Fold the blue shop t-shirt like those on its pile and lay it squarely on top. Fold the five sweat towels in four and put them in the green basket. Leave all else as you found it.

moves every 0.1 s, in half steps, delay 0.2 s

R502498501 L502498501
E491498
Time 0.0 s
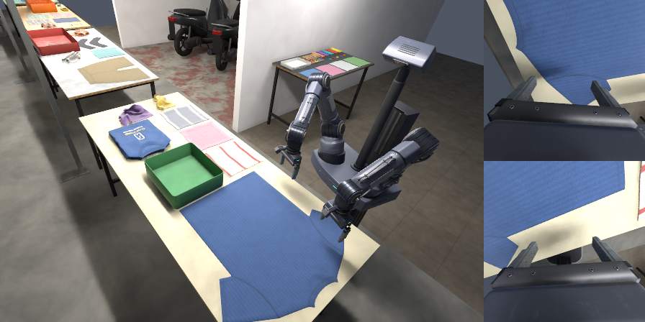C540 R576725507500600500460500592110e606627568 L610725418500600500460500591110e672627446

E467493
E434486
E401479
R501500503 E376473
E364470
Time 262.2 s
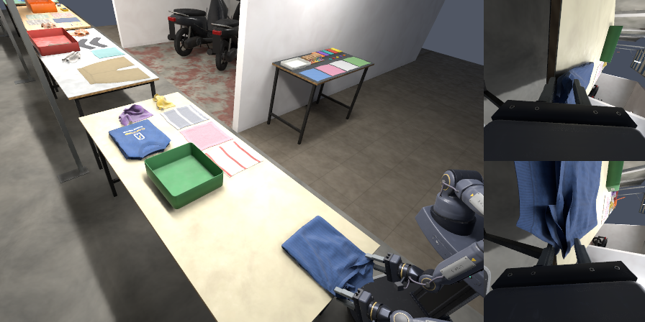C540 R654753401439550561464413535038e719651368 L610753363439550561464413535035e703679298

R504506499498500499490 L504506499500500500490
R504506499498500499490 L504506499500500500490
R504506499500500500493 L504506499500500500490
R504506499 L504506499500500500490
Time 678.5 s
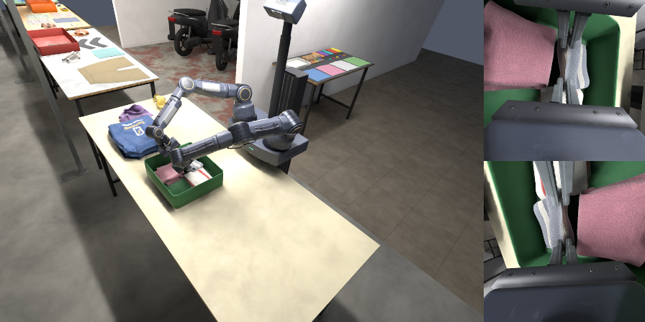C540 R430744541546587517432547444007e435659593 L442744525504579562568453556006e510663496

R486506489499500502500 L487506487499500502500
R489504491 L490504490499500502500
R494502495 L495502493499500502500
L500500497
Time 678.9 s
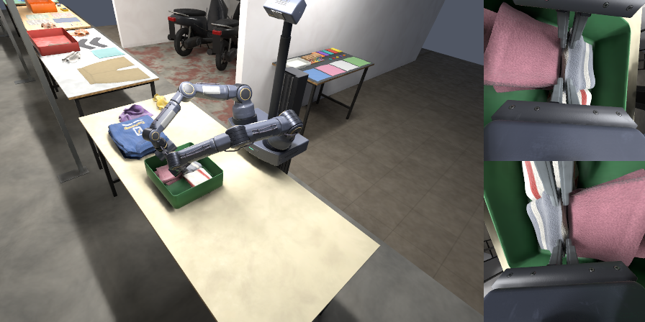C540 R425747537545588516431546444007e436664589 L437747522503579561569454556006e507669498

hold
hold
R503496503 L504494501
R505492504 L506490502
R508486506 L509486505
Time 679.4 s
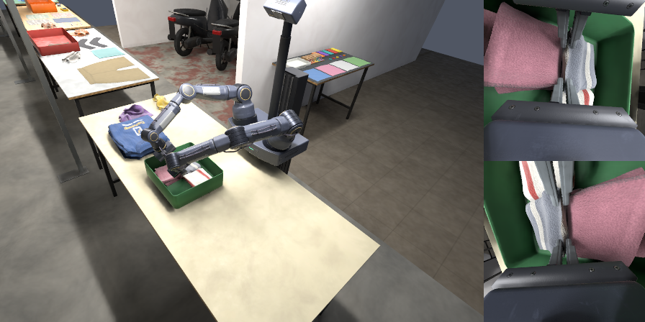C540 R424747536545588516431546444007e436665588 L436747521503579561569455556006e506670499

R512480510500500503500 L514482508
R516476513 L515476510
R516474513 L516474513499500502500
R516474513 L517474514500500503500
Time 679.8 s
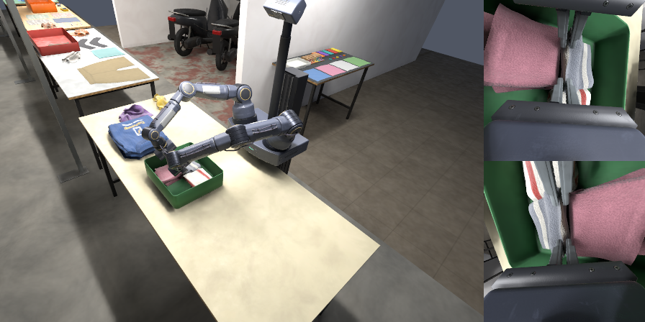C540 R425745537544588516431545444007e436661590 L438745522502579561569455556006e508667497

R517474514500498500500e497482516 L517474514
R517474514e498482519 L518474512
R517476514502500501500 L517474514500500500500
R517476514 L517474514
